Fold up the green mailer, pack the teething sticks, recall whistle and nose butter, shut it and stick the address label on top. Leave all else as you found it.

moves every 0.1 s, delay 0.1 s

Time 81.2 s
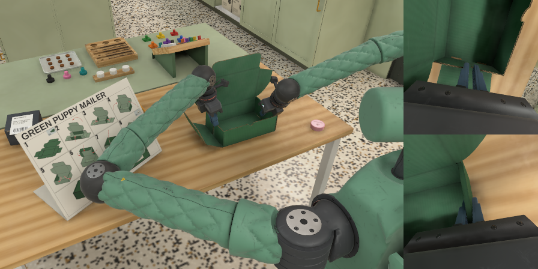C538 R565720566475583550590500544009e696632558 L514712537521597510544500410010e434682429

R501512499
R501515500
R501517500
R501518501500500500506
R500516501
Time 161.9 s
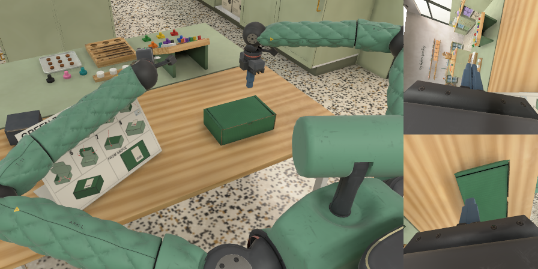C538 R548690570500600500544500410000e666620523 L460644537496526597510596475000e388653384

L547523506
L548525506
L547526505501499500500e515510542
L547526505
L548526505
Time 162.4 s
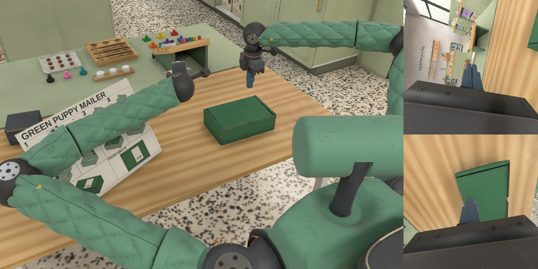C538 R548690570500600500544500410000e666620523 L485657541495526597511596475000e394656404

L547526506
L546525505500499500500e523513544
L546525505e526512544
L547525504e529514544
L545526504501499500500e528517541
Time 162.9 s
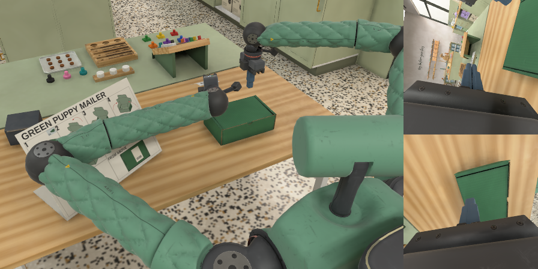C538 R548690570500600500544500410000e666620523 L510672544494525597511596475000e406662427

L546526505e532518542
L546526505500499501500e534517541
L545525505e536518539
L547526505500499500500e537520538
L543524504e535519533
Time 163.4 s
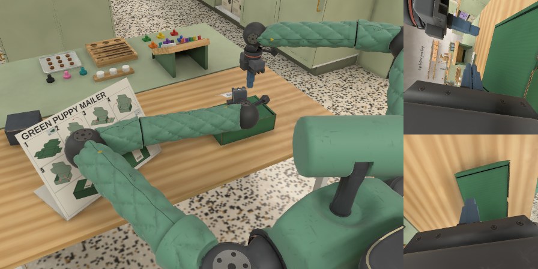C538 R549690570500600500544500410000e666620523 L535686548492525597510597476000e423669449

L527514502
L509504499501500500500
L499499498
hold
hold
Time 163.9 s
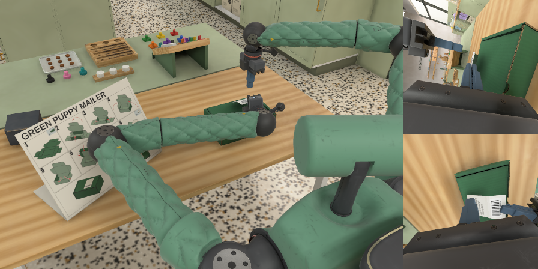C538 R548690570500600500544500410000e666620523 L547693549491524597511597477000e432673458

hold
L499499499
L498500499
hold
hold
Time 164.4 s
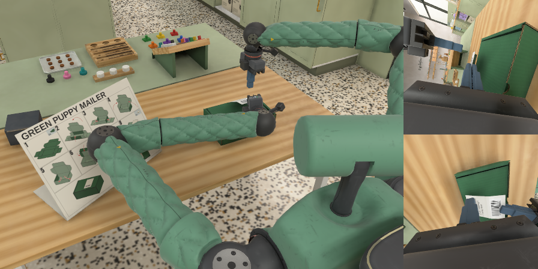C538 R549690570500600500544500410000e666620523 L547693549491524597511597477000e432674458

hold
L499497499
R499499498 L499498500
R495504496 L499505499
R491509493 L500513498
R489512492 L501517495498500499500
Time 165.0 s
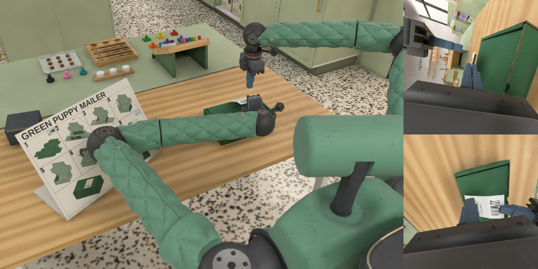C538 R548691569500600500544500410000e665620523 L546694549491524597511597477000e432674458

R489512492 L502517493497500498500
R490511492 L503515492496500498500e500510502
R489512491e485505507 L503513493496500498500
R489511492 L501508496497500499500
R490510493 L500505497497500499500
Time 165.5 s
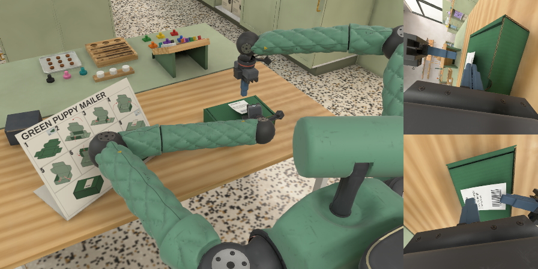C538 R542698566500600500544500410000e661622525 L547703547492530595514595471000e432679458

R494507495 L500503498
hold
R499498498501500500500
hold
hold
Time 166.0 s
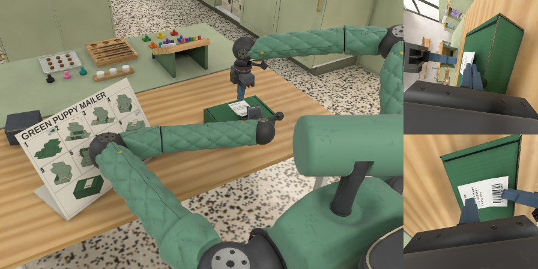C538 R540701564500600500544500410000e658622526 L548705547492532594514594469000e432680458

R500498499
hold
R499498500
hold
R499499499
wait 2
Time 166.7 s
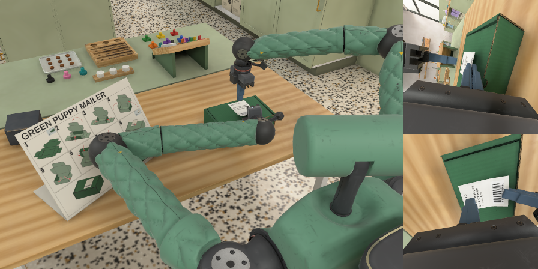C538 R539702564500600500544500410000e658622526 L548705547492532594514594469000e432680458

hold
R500508498 L500497499500500500510
R500518498 L500496499500500500509
R500518498
R500513498 L500497498
L500495492499500499500
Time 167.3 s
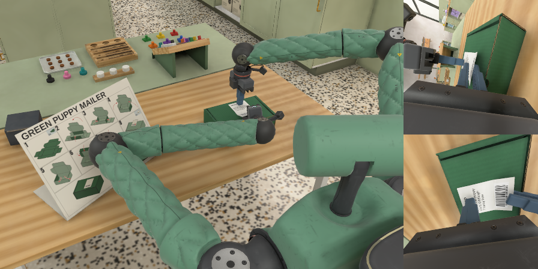C538 R539708564500600500544500410000e658625527 L548705547492533594514594469010e432680458

R500501498 L501492485497500498500
R501496495 L501491482496500498500
R504491489e500498499 L498490482495499498500
R509492481e506497497 L486482478489497498500
R511497474e510500497 L472473474483494498500
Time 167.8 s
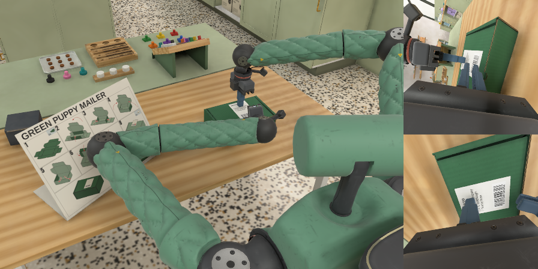C538 R540707562500600500544500410000e659624527 L548702540493538592517592464008e431678457

R508504481e504505501 L460473474480493498500
R503508493e497507504 L452478478480493497536
R499507499499500500500 L449482481480493497500
R499501499 L448482481479493498540
R502495495 L448481480479493498540e477486471
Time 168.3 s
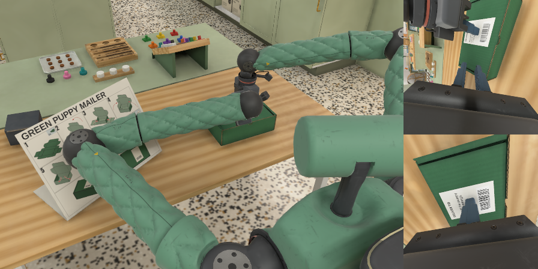C538 R543709555500600500544500410000e663624526 L527690528486566573527574438031e419667444

R505490489 L449481479479493498530e479487472
R509491480 L448479478479492498500e481488473
R511497475 L453480479481493498500e485490477
R508505482 L470487486487495499500e491496487
R503509493 L489495495
